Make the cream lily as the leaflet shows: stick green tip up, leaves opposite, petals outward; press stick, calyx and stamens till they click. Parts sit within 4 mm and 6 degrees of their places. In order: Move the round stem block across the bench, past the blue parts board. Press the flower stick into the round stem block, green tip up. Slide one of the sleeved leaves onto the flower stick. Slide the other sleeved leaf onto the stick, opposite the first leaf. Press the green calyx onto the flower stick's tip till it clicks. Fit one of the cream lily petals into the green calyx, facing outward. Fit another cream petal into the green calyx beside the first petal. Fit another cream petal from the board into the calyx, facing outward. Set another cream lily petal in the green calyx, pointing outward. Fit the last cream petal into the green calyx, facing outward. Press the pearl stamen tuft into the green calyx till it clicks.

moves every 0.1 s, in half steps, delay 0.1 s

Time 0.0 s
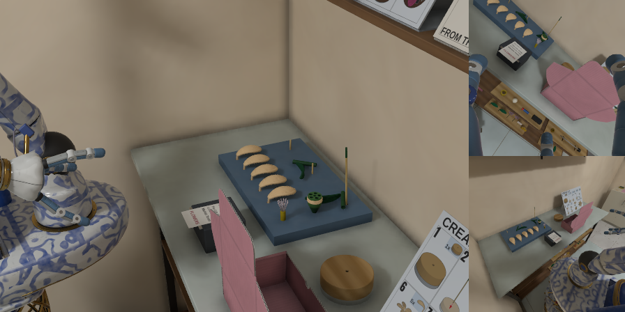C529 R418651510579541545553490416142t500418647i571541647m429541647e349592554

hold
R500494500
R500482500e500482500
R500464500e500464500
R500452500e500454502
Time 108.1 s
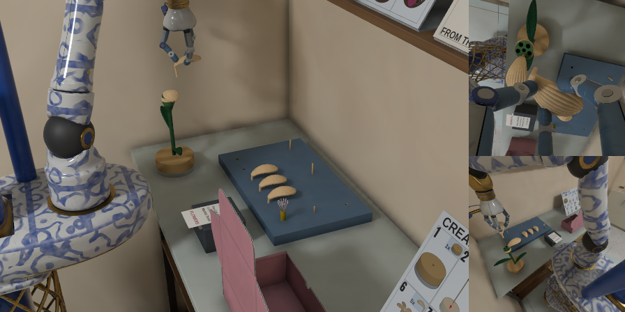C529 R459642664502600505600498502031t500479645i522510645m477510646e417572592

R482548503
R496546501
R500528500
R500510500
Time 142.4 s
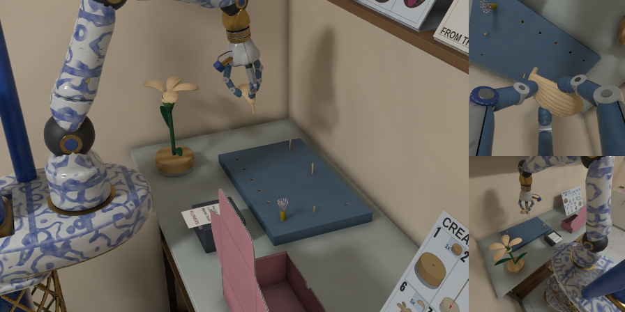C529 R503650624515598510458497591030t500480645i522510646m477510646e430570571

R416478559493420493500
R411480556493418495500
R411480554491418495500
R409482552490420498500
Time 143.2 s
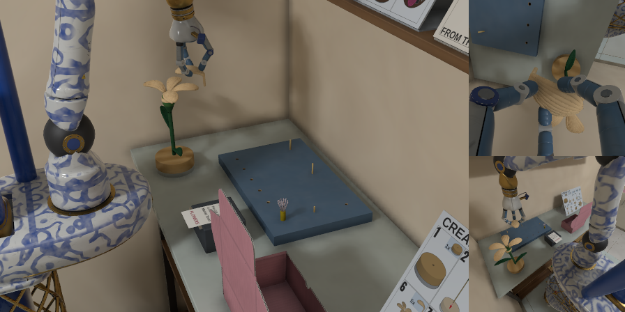C529 R465642647510599510401511495030t500480645i522510646m477510646e417567572

R410498546486424500500
R418502545488446502500
R427508541492470503500
R446522530496488503500
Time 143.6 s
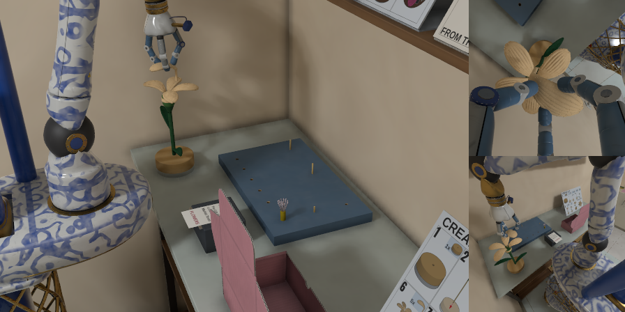C529 R446642656508600504417508445030t500480645i522510646m477510646e418568577

R468536519
R487546510
R496544503
R500528500
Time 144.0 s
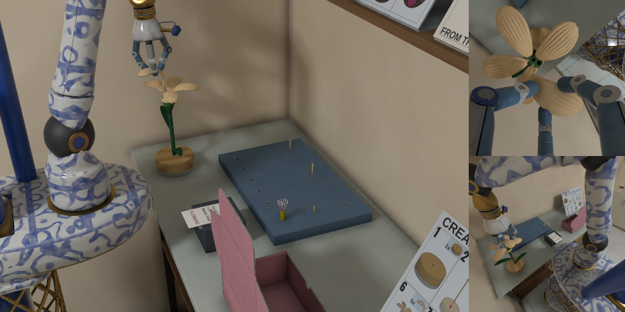C529 R438649661506600502420507440030t500480645i522510646m477510646e421569582

R500510498
hold
hold
R499506496502498498500
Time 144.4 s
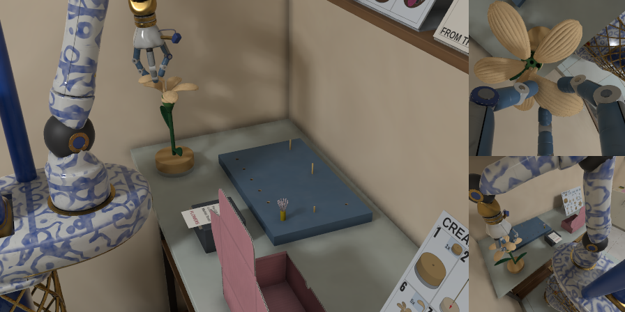C529 R438653661506600503420507441030t500480645i522510646m477510646e421570582

R499512492504494497500
R499514490504494497500
R499514494504498497500
R500516498
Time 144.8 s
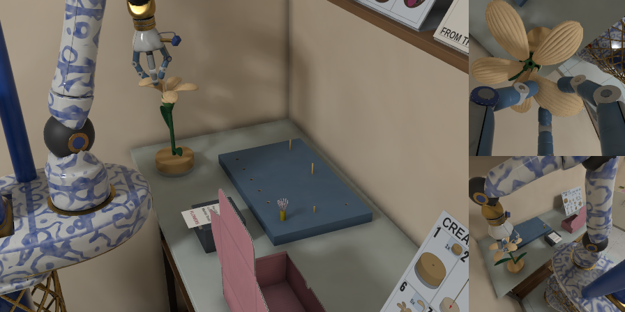C529 R438655660508600505422509438030t500480645i522510646m477510646e420569581

R500516500
R500520500
R500522500
R500524500
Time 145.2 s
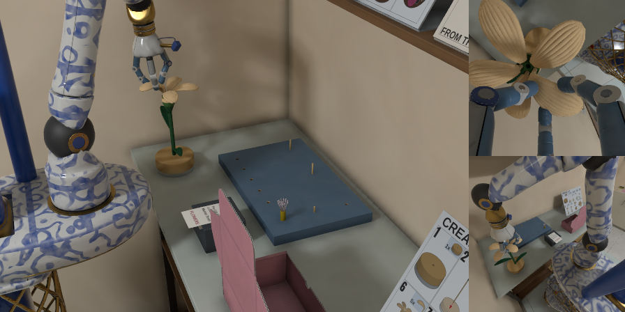C529 R438659660508600505422510439030t500480645i522510646m477510646e421569581

R500522500
R500514500
hold
hold
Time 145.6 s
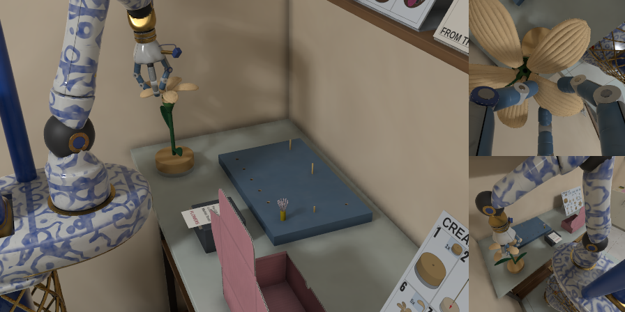C529 R438663660508600505422510438030t500480645i522510646m477510646e422570582

hold
R502500500i496499499m504499499
R504500501i499500500m501500500
Rt500499500i501501500m499501500
R502500502t500498500i501501500m499501500
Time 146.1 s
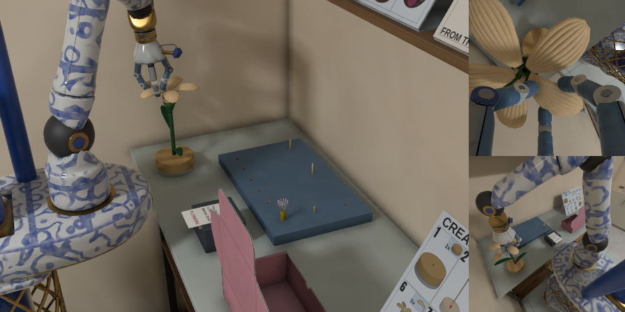C529 R438663660508600506422510438031t500480645i523510646m476510646e422570583

R502498502t500497500i502501500m498501500
R502492502t500496500i502502500m498501500
R502480502t500490501i507505500m493505500
R500468500t500487501i508507500m492507500
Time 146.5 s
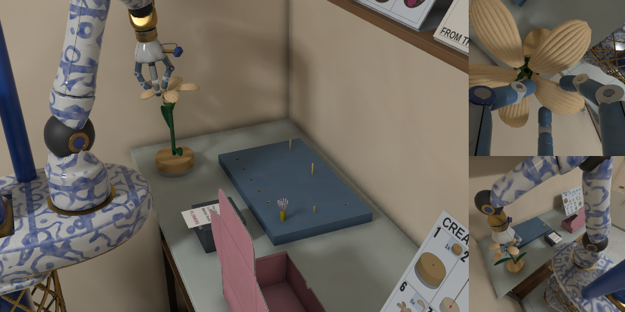C529 R439662661508600506422510438038t500475645i525512646m474512646e422570583

R503452495t500489501m494506500
R513442490500504500500t500494501
R546454481504528499500
R582476478510554500500
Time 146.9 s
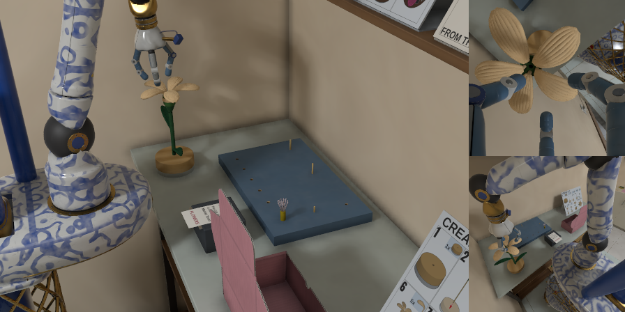C529 R441652659509599506420511441058t500463646i532518646m467518646e420569580

R604494476518572499500t500499500i500501500
R612504475526580496500
R609512470532584495500
R606516462534584495500
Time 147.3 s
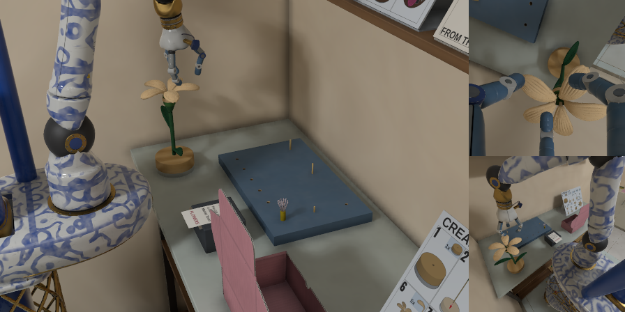C529 R463651654514598515402516491059t500462646i533519646m467519646e419568575

R600520453532584495500
R593524444532584497500
R587528434530582499500
R584530429529580502500
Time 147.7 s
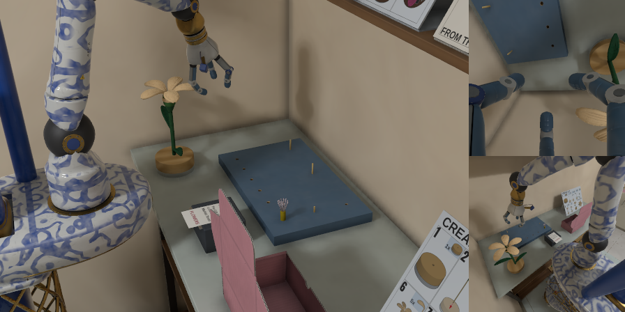C529 R484655644528592526415511552060t500462646i533519646m467519646e418567571

R582534425527580506500
R577536420526582508500
R570538415522582513500
R566538413518580515500
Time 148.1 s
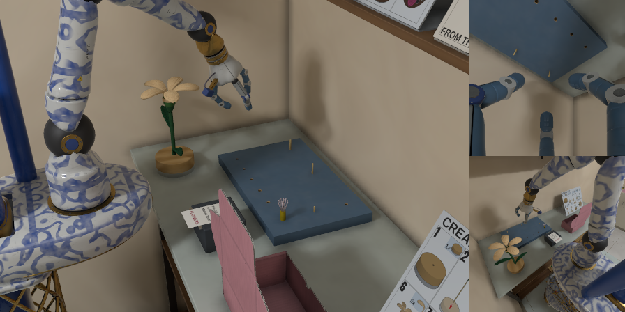C529 R501662628538589525458492590060t500462646i533519646m467519646e421567569

R561542410515580520500
R555544409514580524500
R549546408512582526500
R545546408508582529500
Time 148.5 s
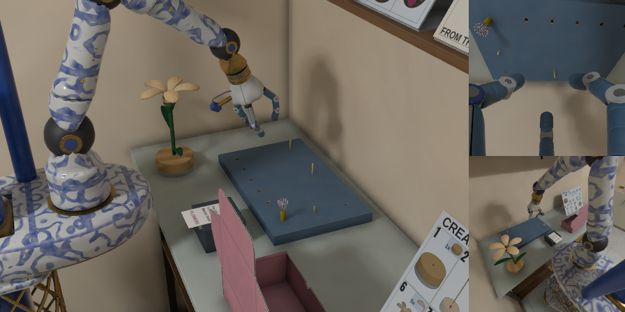C529 R514671609534593515517478596060t500462646i533519646m467519646e429569570

R539546409507582531500
R535546412505584532500
R532552416502584530500
R527560425500582528500
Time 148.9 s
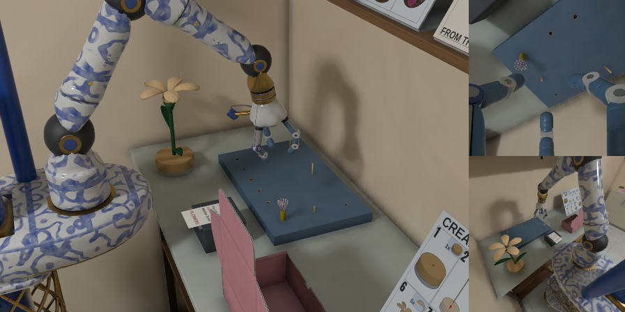C529 R522681590518598504573484567060t500462646i533519646m467519646e442576571

R516578445500570524500
R507590467499554518500
R502584486497530509500
R499564496
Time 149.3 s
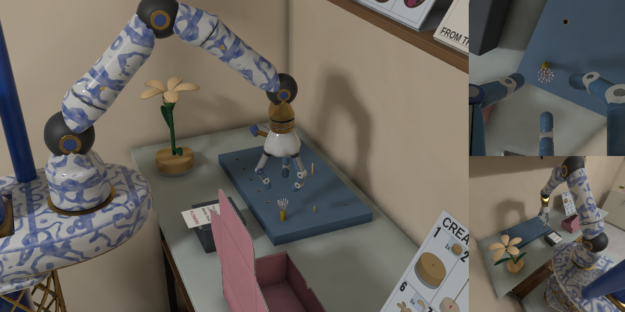C529 R525698579502600500596498526060t500462646i533519646m467519646e457587573

R498536498
hold
hold
R500498502500500500500
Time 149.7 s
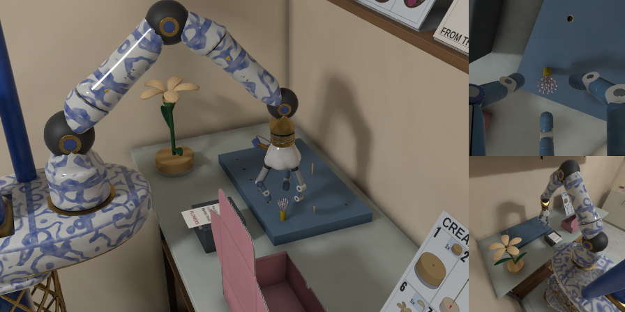C529 R525705579503600499597498525060t500462646i533519646m467519646e461591574

hold
R500500500
R500502500t500502500i498499500m502499500
R500516500t500505500i496498500m504498500
R500532500
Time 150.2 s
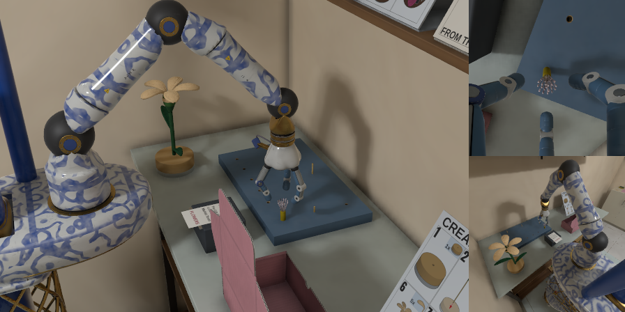C529 R525705579502600499597498525059t500462646i532519646m467518646e461591574

R500538500t500505500i496497500m504498500
R500534500t500505500i496497500m504498500
R500532502
R500530502
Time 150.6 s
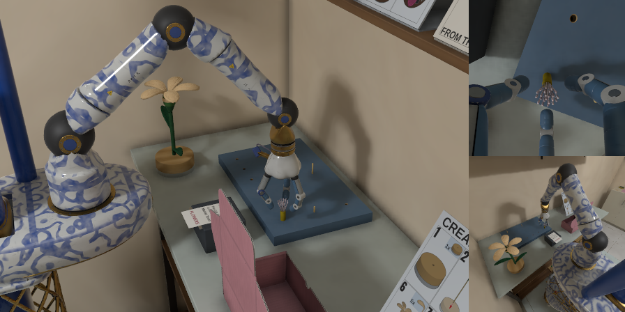C529 R525712579502600499597498525047t500469646i527516646m472516646e464594574

R500518500t500505499i493496498m506496499
Rt500501500i499500500m501500500
Rt500504499i495498499m504498499
Rt500498501i502502501m499501501
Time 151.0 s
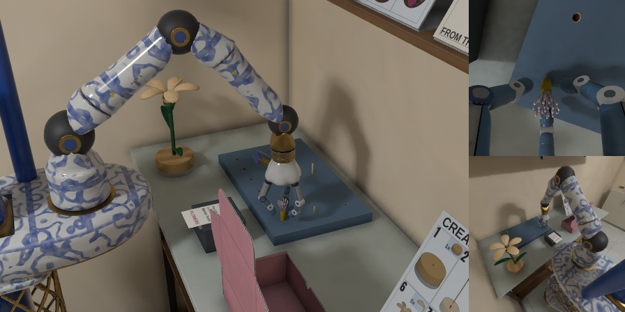C529 R525716579502600499597498525037t500473646i523513646m476514646e466597575

Rt500501501i500500501m501500501
Rt500503501i498498501m503498501
Rt500505500
Rt500506500i496497500m504497500
Rt500506500i495497500m505497500
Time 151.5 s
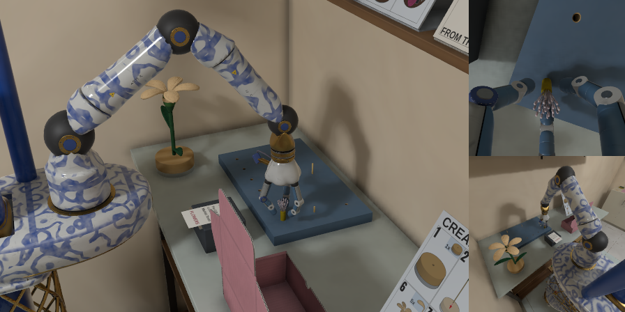C529 R525716579502600499597498525032t500476647i521512647m479512647e466597575

Rt500505500i495498500
Rt500506500i495498500m505497500
Rt500505500i495497500m505497500
Rt500505500i495497500m505497500
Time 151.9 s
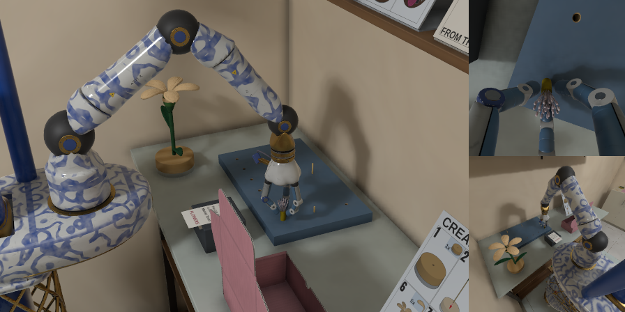C529 R525716579502600499597498525020t500483647i516509647m483509647e466597575

Rt500505500i495497500m505497500
Rt500505500i495497500m505497500
Ri497498500m503498500
Rt500504497i494496496m506497496
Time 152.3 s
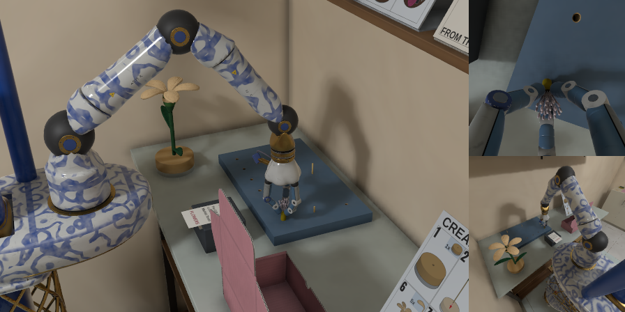C529 R525716579502600499597498525009t500489647i511507648m488507648e466597575

Rt500508495i489494493m511494493
R500496500t500511493i485492490m515492490
R498476500i486493491m514492491e489488506
R498456500t500510495
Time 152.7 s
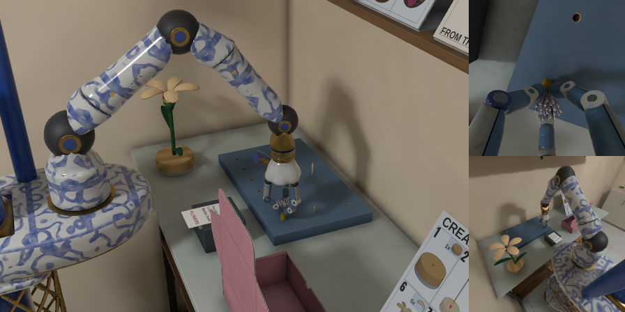C529 R525716579502600499597498525006t500490646i510506647m490506646e466597575

R496442501i487493492m513493492
R492436499
R484420500500498500500
R478404501500494500500
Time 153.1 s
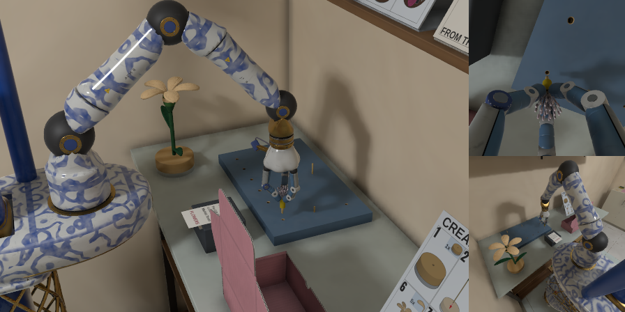C529 R524705579503600499597498525006t500490646i510506646m490506646e460590575

R476394502500488502500
R476392502500482502500
R476390502500478502500
R472390504500478502500
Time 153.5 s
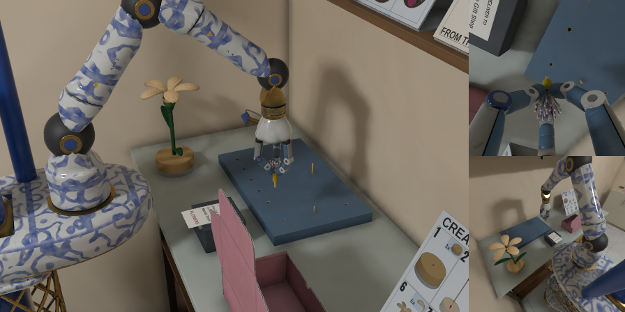C529 R519684579503600499594497533006t500490646i510506646m490506646e448579572

R467392511498478502500
R461398520498476502500
R450406534500476502500
R442416545500478502500
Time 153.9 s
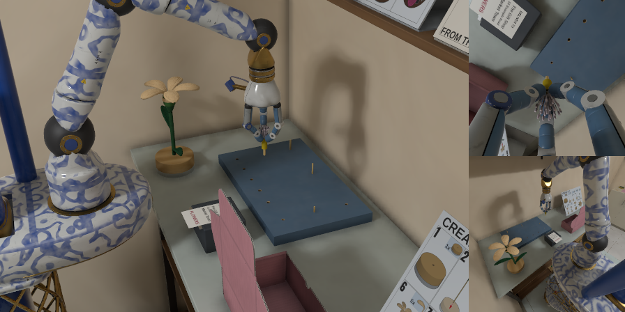C529 R512661581503600499588498547006t500490646i510506646m490506646e435572569

R436430556500478502500
R431446567498478502500
R426462576498476502500
R425474580500476502500
